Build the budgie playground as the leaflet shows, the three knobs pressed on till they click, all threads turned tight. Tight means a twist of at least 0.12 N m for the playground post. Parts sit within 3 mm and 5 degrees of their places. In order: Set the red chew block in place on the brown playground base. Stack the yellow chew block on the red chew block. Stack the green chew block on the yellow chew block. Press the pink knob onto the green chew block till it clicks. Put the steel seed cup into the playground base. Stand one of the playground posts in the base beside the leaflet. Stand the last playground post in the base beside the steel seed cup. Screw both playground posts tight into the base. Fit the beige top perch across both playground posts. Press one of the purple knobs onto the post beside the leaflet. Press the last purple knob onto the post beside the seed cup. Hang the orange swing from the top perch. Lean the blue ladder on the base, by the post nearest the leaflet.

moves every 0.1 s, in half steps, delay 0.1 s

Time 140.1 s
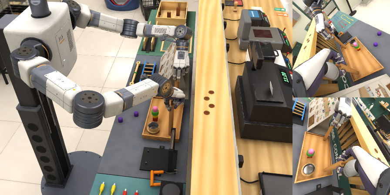C540 R529726500500600500569500572014t515533624i524562626m506561625r490543556l478542551e455661426 L540725557500600500519500598014t514468624i524439625m506439625r490457556l478458551e479690622

L500500500500532500500t500485495
L500500500500532500500
L500500500500526500500
L500498500500518500500t499484494i499510497
L499498502500512500500
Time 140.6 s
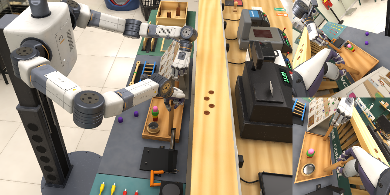C540 R529726500500600500569500572014t515533624i524562626m506561625r490543556l478542551e455661426 L540725557500600500544500590014t516468624i524438625m506439625r490457556l478458551e483686615

L499500502500510500500
L500500500500510500500t497483494m500507497
L500498500500512500500
L500498500502512501500
L500498500502512501500
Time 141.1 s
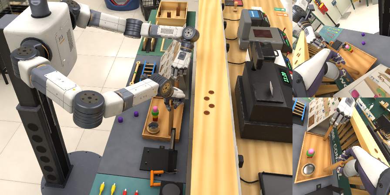C540 R529726500500600500569500572014t515533624i524562626m506561625r490543556l478542551e455661426 L540725557500600500552500585013t516467624i525439625m505439625r490457556l478458551e485684612

L498498499500512500500
L498500499501512498500
L500500500501510498500
L499498502500510500500
L499498502500512500500
